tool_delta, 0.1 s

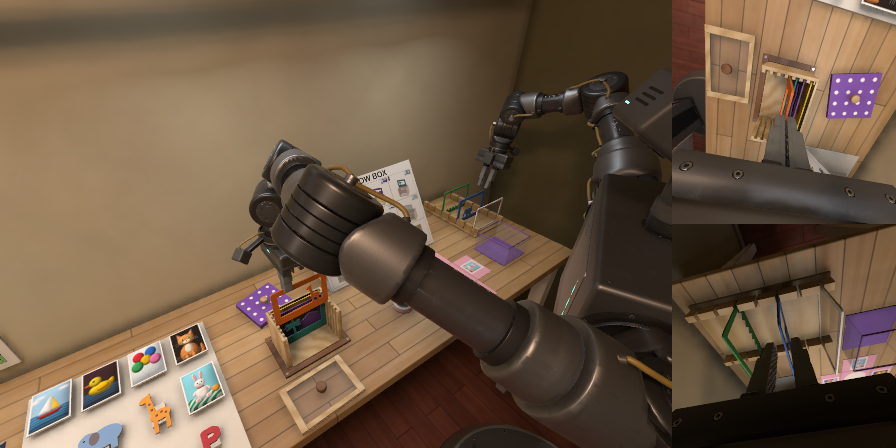R 515 583 1112, -25 96 -15, 54 1 -84, 18. L -136 508 539, 0 100 0, -55 0 84, 1. Base. Camera 721, -3 55 84, 100 5 0

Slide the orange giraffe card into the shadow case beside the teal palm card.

R504500512499500500500 L500502529500501500499 B500500500
